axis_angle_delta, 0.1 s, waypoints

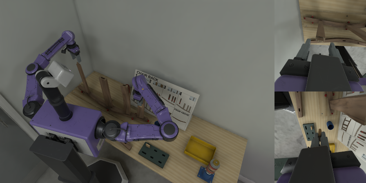R 376 -306 392, 0 -1 -100, 98 -18 0, 9. L 624 296 458, 0 0 -100, -39 -92 0, 58. Base. Camera -341 -524 1381, 62 20 -76, 28 -96 -3

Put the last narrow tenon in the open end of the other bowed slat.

right position: 3.7 5.2 4.8; rotation: 0.47 -0.02 0.88 1.1; gripper: 0.0
left position: 0.0 0.0 0.0; rotation: 0.21 0.09 -0.97 0.2
base: 0.0 0.0 0.1
